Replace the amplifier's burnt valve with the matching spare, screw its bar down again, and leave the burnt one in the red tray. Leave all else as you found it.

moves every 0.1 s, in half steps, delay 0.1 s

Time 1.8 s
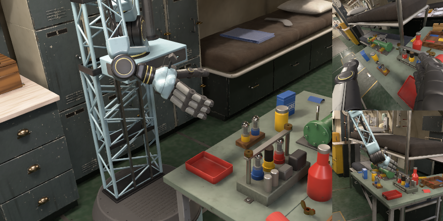C527 R514641557592539504492530405153t500408676i530590678m500590678r470590678e436515612

hold
R502496501503500506500t500503500i500497500m500497500r500497500
R504490500510498519500t500507500i500493500m500493500r500493500
R511482497514500534500t500510500i500490500m500490500r500490500
R520478492515504544500t500510499i500490499m500490499r500490499
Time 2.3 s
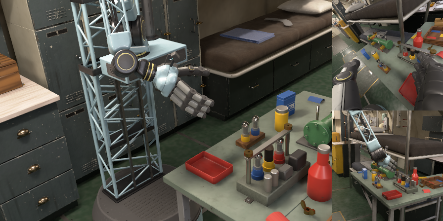C527 R515640557587549507488535407145t500415677i530582679m500582679r470582679e440511618

R530474491515508549500t500509499i500490499m500490499r500490499
R537474486511512549500t500507500i500490500m500490500r500490500
R545474483504514548500t500506500i500490500m500490500r500490500
R550476483500518543500t500507500i500495500m500495500r500495500
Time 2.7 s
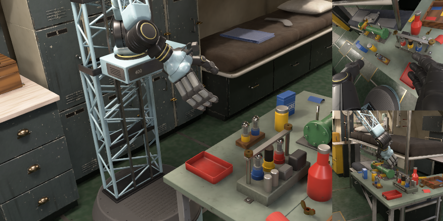C527 R520636554570571507472536411124t500423676i530571678m500571678r470571678e448506628

R555478482495522536500t500507500i500495500m500495500r500495500
R555480482490524531500t500508499i500495500m500495500r500495500
R555480482488524527500t500499500i500497500m500497500r500497500e530490534
R555482482484526521500t500513501i500490500m500490500r500490500e519492528
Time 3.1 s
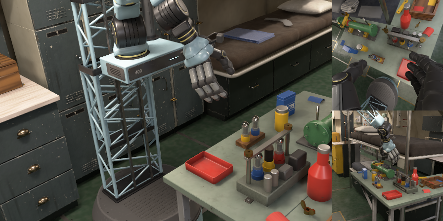C527 R532631550548588493449522417109t500431676i530564678m500564678r470564678e459502639

R551484481483528516500t500499500i500499500m500499500r500499500e516494525
R547484484481526510500t500502499e520494526
R545484488480526508500t500500499i500503500m500503500r500503500e524494527
R534486491479526505500e524494531
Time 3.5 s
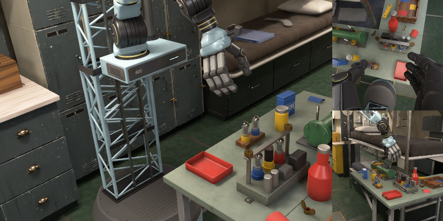C527 R541628546537589474433506426105t500434676i530562678m500562678r470562678e463501644

R521490495481522501500t500501500e518494530
R509494500489512499500
R502498501496504500500
hold
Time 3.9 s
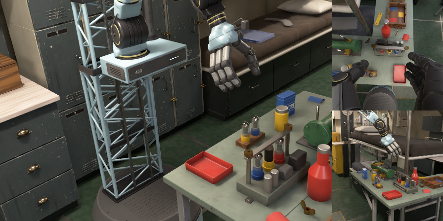C527 R544626545534587463426500433104t500435676i530562678m500562678r470562678e466500648

hold
R500486500500502500500t500503500i500497500m500497500r500497500
R505474498502506501500t500506500i500494500m500494500r500494500
R522482498507514504500t500509500i500491500m500491500r500491500e519504499
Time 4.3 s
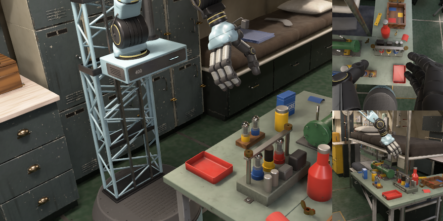C527 R545624544533587463425500434099t500437676i530560678m500560678r470560678e466500649

R538502497513522509500t500510500i500489500m500489500r500489500e537514481
R552520491518530514500t500508500i500489500m500489500r500489500e561524467
R566530487522540514500t500506500i500489500m500489500r500489500e585538455
R576540488527546514500t500506500i500489500m500489500r500489500
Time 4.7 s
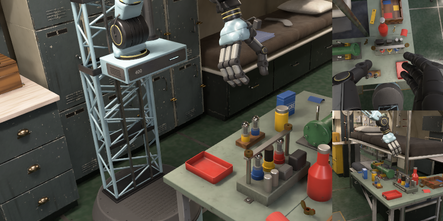C527 R554626543519593468413501451077t500447676i530547678m500547678r470547678e477504643

R580554486527548512500t500508500i500488500m500488500r500488500
R575560486528546510500t500510500i500488500m500488500r500488500
R570568487528546508500t500511500i500488500m500488500r500488500
R568576486527544505500t500512500i500495500m500495500r500495500
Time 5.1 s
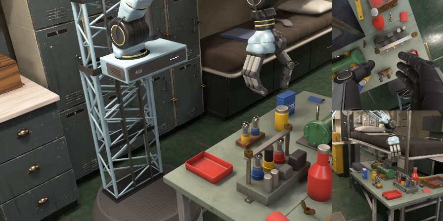C527 R569638541503599484402500482053t500456676i530532678m500532678r470532678e498519630

R561588487526538502500t500512500i500495500m500495500r500495500
R549596489521530500500t500501500i500499500m500499500r500499500
R532590492514522499500t500503499i500496500m500496500r500496500
R517572498t500503500i500499500m500499500r500499500
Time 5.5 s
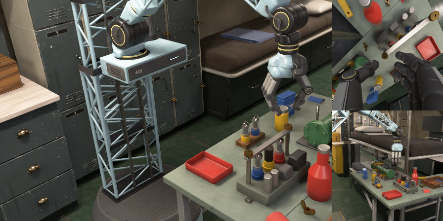C527 R579657539499600499400499506041t500464676i530528678m500528678r470528678e512535618

R507546499502504496500t500505500i500499500m500499500r500499500
R500522500t500505500
R498504499t500502500i500499500m500499500r500499500
Rt500504499i500498500m500498500r500498500
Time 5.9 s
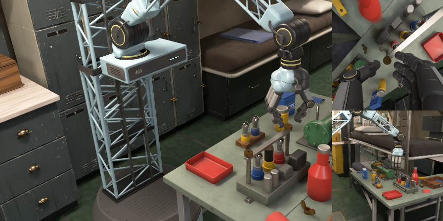C527 R580663539500600500400500508035t500469676i530527678m500527678r470527678e514538616

Rt500502500i500501500m500501500r500501500
Ri500501500m500501500r500501500
R500502500
R500512500e499506493
R500524500e501510489
